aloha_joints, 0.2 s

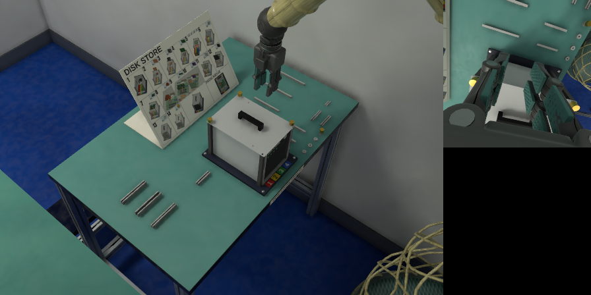R joints 138 -3 -29 110 36 -38 74, 667 -442 216, 0 0 -100, -83 56 0, 34. Torso joints 694. Base. Camera 699 627 1187, 6 -63 -77, -99 -10 0
[2.409, -0.052, -0.504, 1.918, 0.624, -0.666, 1.287, 0.30, 0.694, 0.000, 0.000, 0.000]

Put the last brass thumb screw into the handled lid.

[2.437, 0.007, -0.459, 1.970, 0.543, -0.582, 1.088, 0.30, 0.693, 0.000, 0.000, 0.000]
